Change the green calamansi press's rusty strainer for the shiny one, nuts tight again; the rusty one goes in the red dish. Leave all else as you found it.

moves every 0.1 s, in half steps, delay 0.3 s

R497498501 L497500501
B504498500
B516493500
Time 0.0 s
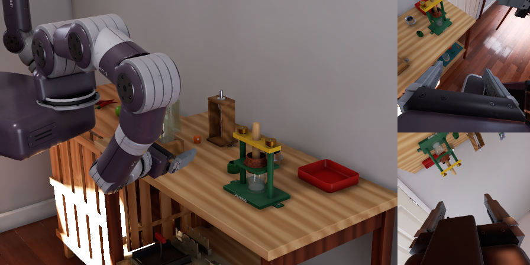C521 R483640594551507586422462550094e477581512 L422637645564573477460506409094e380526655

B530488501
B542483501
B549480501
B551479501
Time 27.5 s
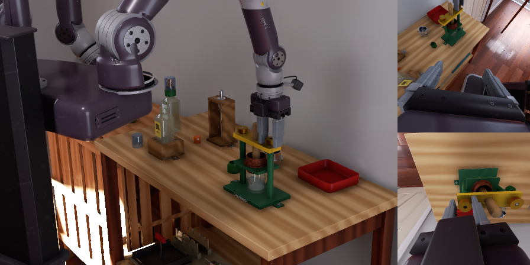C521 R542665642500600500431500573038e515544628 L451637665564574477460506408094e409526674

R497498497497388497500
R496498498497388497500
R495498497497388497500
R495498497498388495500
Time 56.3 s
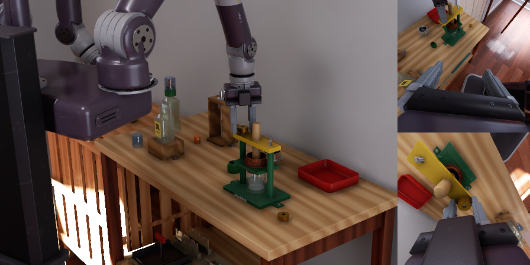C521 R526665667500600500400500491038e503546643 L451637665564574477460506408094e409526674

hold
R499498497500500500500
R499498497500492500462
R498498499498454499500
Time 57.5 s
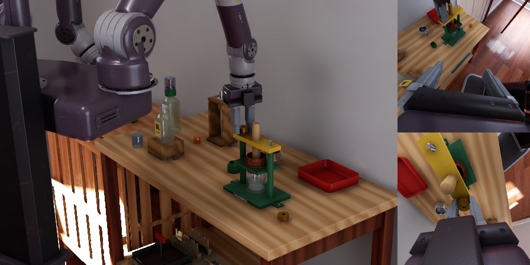C521 R526665667499600500410499457028e503546642 L451637665564574477460506408094e409526674

R498498499499390497500
R498498499499390497500
R499498497499388497500
R499498497499388497500
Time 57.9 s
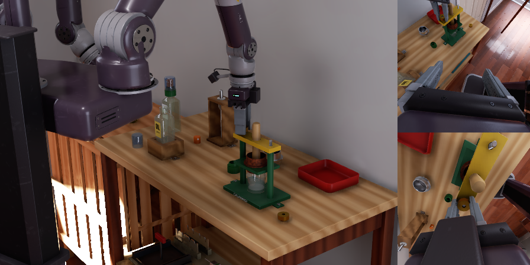C521 R526665667499600500462500408028e503546643 L451637665564574477460506408094e409526674

R499498497499390497500
R499498497499390497500
R499498497499388497500
R499498497499388497500
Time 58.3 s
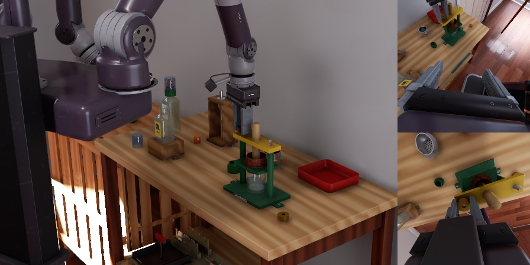C521 R526665667500600500552500415028e503546642 L451637665564574477460506408094e409526674

R499498497498388495500
R499498497498388495500
R499498497498390495500
R499498497501390494500
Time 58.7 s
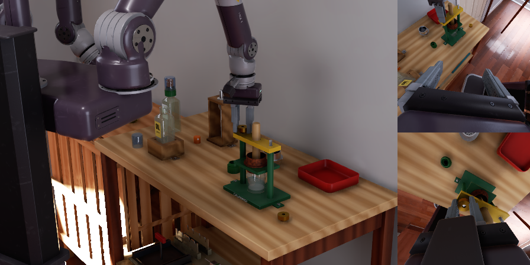C521 R526665667498600500598502481027e503546642 L451637665564574477460506408094e409526674

R499498497501388494500
R499498497501390494500
R501498498501388494500
R501498498500388496500
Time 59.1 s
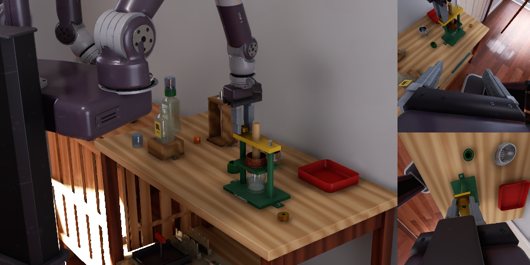C521 R526665667498600500585502552027e503546642 L451637665564574477460506408094e409526674

R501498498500388496500
R501498498501390494500
R501498498500398496500
R501498498499436497500
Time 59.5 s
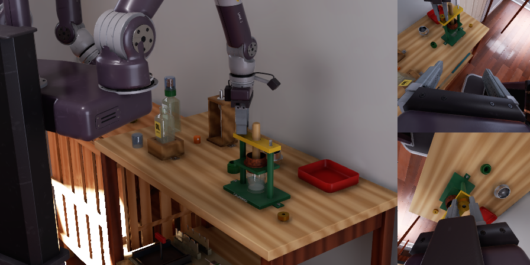C521 R526665667499600500508501600027e503546642 L450637665564573477460506408094e409526674

R501498498501478498500
hold
hold
R501498498501546498511
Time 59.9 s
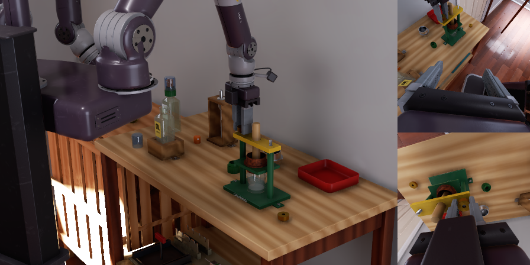C521 R526665667499600500443500582027e503546642 L451637665564574477460506408094e409526674

R501498498502594501500
R499498497502610501500
R498498499502612501500
R498498499501610503500
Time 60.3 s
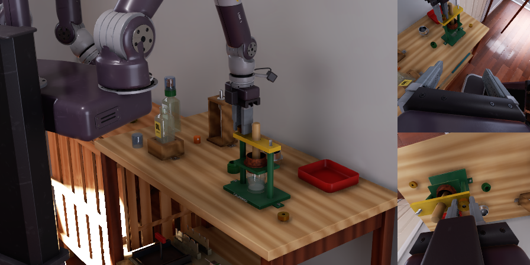C521 R526665667499600500453500588037e503546642 L450637665564573477460506408094e409526674

R498498499501610503500
R498498499501612503500
R496498498501610503500
R496498498501610503500
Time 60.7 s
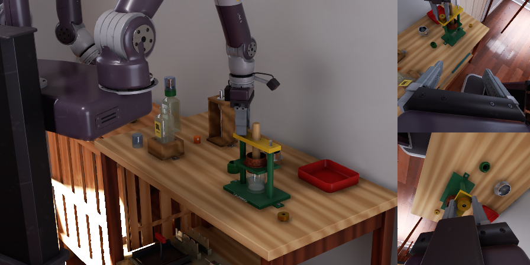C521 R526665667500600500534500594038e503546642 L451637665564574477460506408094e409526674

R498498499501610503500
R498498499501610503500
R499498497502612501500
R499498497502610501500
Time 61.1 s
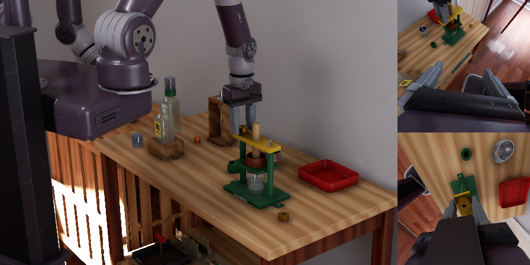C521 R526665667500600500593500537038e503546642 L451637665564574477460506408094e409526674

R498498499501610503500
R498498499503612503500
R498498499503610503500
R498498499501612503500
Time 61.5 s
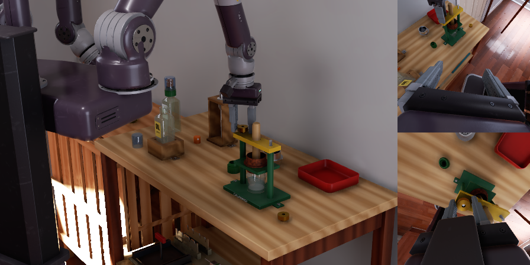C521 R526665667500600500591500458038e502546642 L451637665564574477460506408094e409526674

R498498499501610503500
R496498498502612501500
R497498497502612501500
R498498499501610503500
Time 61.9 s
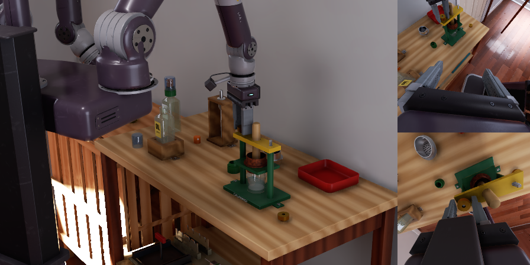C521 R526665667500600500539500408038e503546642 L451637665564574477460506408094e409526674

R498498499503612503500
R498498499504612502500
R499498497502612501500
R498498499501610503500
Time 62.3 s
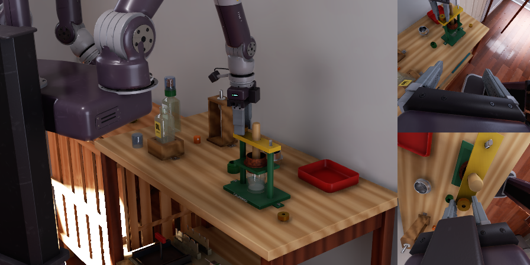C521 R526665667500600500458500409038e503546642 L451637665564574477460506408094e409526674

R498498499501612503500
R498498499501610503500
R498498499502602501500
R499498497502564501500
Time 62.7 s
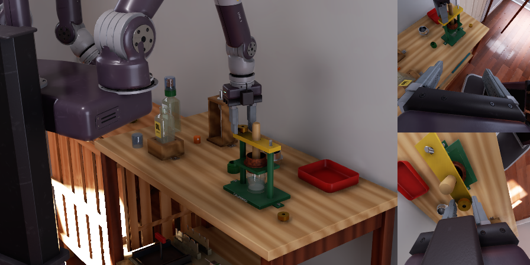C521 R526665667500600500402500481038e503546642 L451637665564574477460506408094e409526674

R497498497500524500500
hold
hold
R498498499500454500462
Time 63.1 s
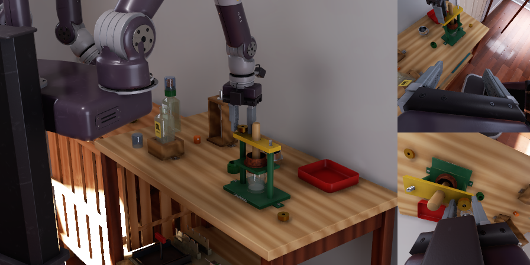C521 R526665667500600500412500548038e503546642 L451637665564574477460506408094e409526674

R498498499499408497500
R498498499499388497500
R498498499499386497500
R498498499499388497500
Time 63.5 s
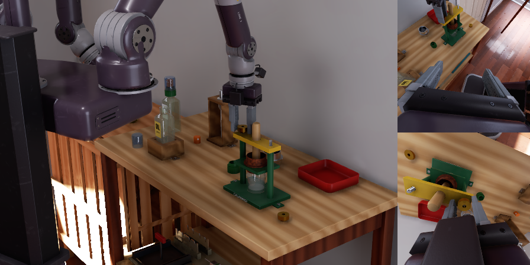C521 R526665667500600500407500538033e503546642 L451637665564574477460506408094e409526674

R499498497499390497500
R499498497498388495500
R499498497498388495500
R499498497500390496500
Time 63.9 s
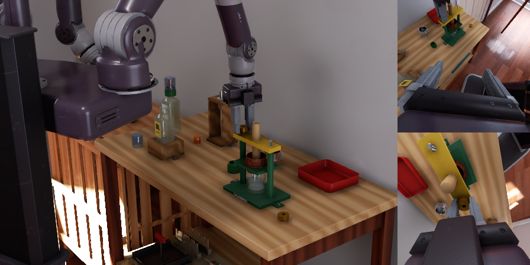C521 R526665667499600500410499457027e503546642 L451637665564574477460506408094e409526674

R499498497500388496500
R499498497500388496500
R499498497500388496500
R499498497500390496500
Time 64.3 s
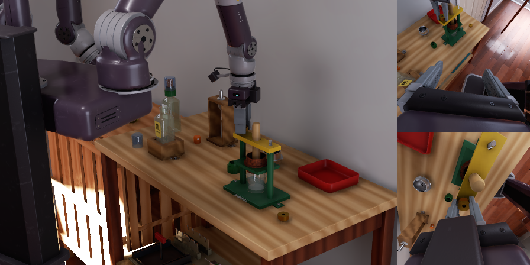C521 R526665667499600500471500404027e503546642 L451637665564574477460506408094e409526674

R499498497498388495500
R499498497498390495500
R499498497497390497500
R499498497497388497500
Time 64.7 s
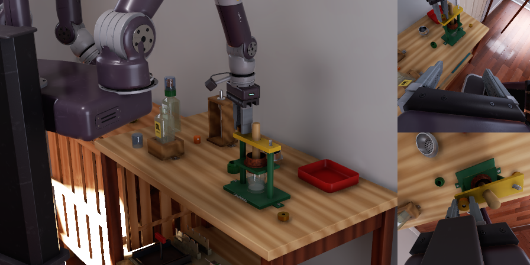C521 R526665667499600500552501415027e503546642 L451637665564574477460506408094e409526674

R499498497498388495500
R499498497498388495500
R499498497499388493500
R499498497499388493500
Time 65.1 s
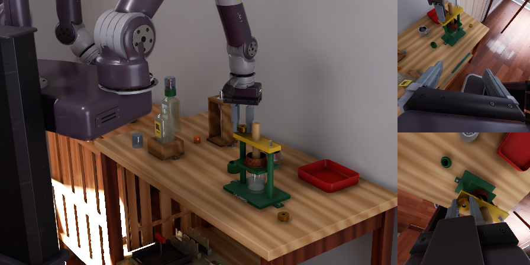C521 R526665667498600501598502481027e503546642 L451637665564574477460506408094e409526674

R499498497499388493500
R499498497500388496500
R499498497500390496500
R499498497500390496500
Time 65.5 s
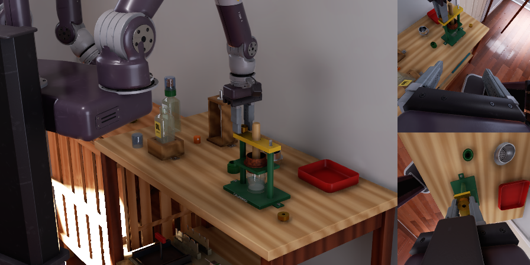C521 R526665667499600500580501560027e503546642 L451637665564574477460506408094e409526674

R499498497500388496500
R499498497500390496500
R499498497500398496500
R499498497502434496500
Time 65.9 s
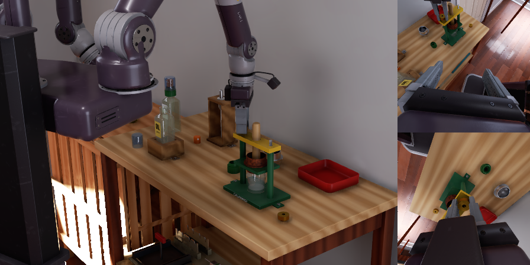C521 R526665667499600499508501600027e503546642 L451637665564574477460506408094e409526674

hold
hold
hold
R499498497501500498511
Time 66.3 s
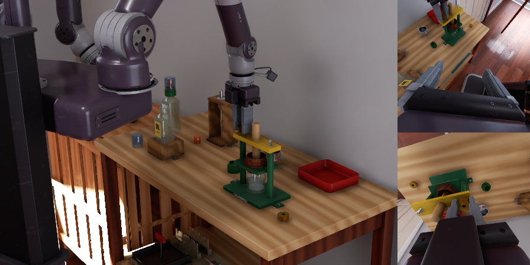C521 R526665667499600500443500582027e502546642 L451637665564574477460506408094e409526674

hold
hold
hold
R500498500500526500500
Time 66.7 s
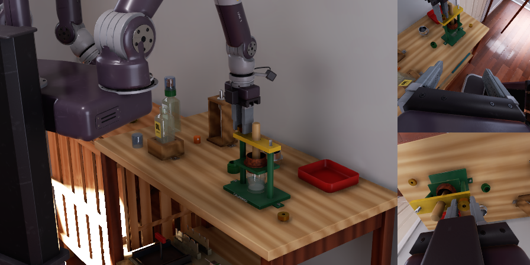C521 R526665667499600500442500581029e502546642 L451637665564574477460506408094e409526674

R500498500501570503500
R498498499501600503500
R498498499501608503500
R498498499502612501500
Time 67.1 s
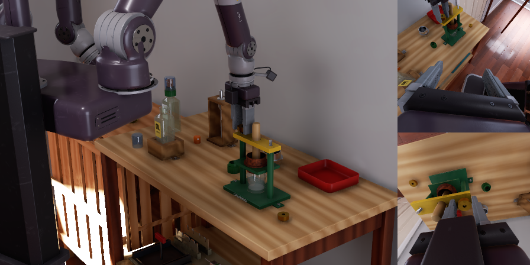C521 R526665667500600500448500585038e502546642 L451637665564574477460506408094e409526674

R498498499502612501500
R496498498501610503500
R496498498501610503500
R498498499501610503500
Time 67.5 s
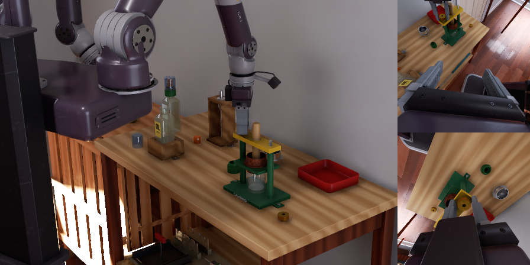C521 R526665667500600500524500597038e502546642 L451637665564574477460506408094e409526674

R498498499501610503500
R499498497501612503500
R498498499502612501500
R498498499504612502500
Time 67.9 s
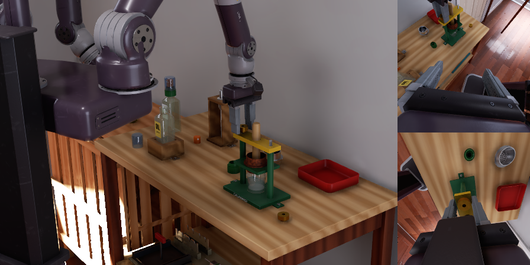C521 R526665667500600500588500548038e502546642 L451637665564574477460506408094e409526674

R498498499503610503500
R499498497501612503500
R499500497501612503500
R498500499501612503500
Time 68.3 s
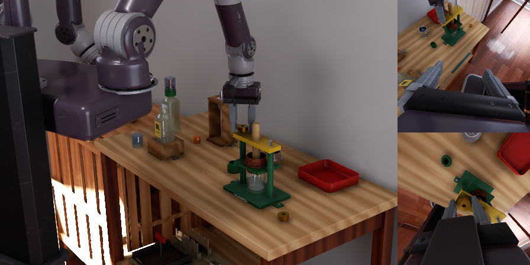C521 R526665667500600500597500477038e502546642 L451637665564574477460506408094e409526674

R498498499501610503500
R498496499502586501500
R498498499502542501500
hold
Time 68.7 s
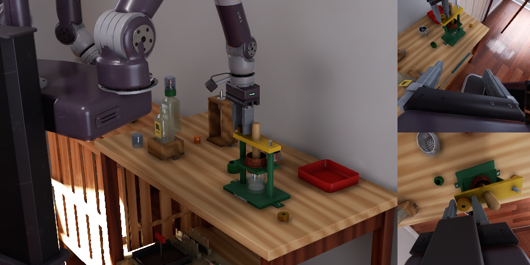C521 R526665667500600500548500412038e503546642 L451637665564574477460506408094e409526674

hold
hold
R498498499501500498462
hold
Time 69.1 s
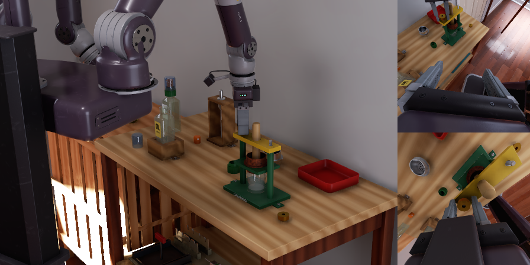C521 R526665667500600500500500400038e503546642 L451637665564574477460506408094e409526674

R496498498500500500500
hold
R496498498500474500500
R496498498498430499500
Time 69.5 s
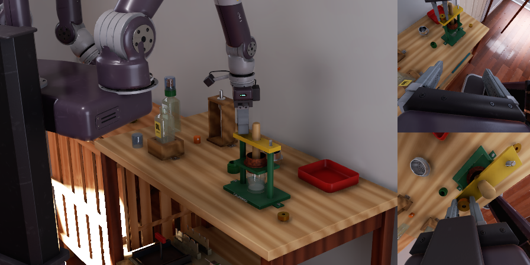C521 R526665667500600500500500400028e502546642 L451637665564574477460506408094e409526674

R497498497499400497500
R497498497499390497500
R497498497497390497500
R497498497497388497500
